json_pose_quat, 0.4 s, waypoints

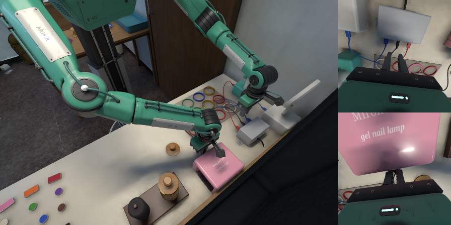R 648 -55 840, 3 -1 -100, -26 -96 0, 9. L 698 206 895, 0 1 -100, -25 -97 0, 19. Base. Camera 763 -352 1479, -45 44 -78, 74 67 -5
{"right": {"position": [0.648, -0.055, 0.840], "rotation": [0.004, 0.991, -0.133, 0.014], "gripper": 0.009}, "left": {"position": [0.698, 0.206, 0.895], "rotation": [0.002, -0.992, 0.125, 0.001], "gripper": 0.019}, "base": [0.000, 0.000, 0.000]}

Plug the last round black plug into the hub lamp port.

{"right": {"position": [0.661, -0.059, 0.843], "rotation": [0.002, 0.991, -0.134, 0.023], "gripper": 0.000}, "left": {"position": [0.699, 0.206, 0.894]}}
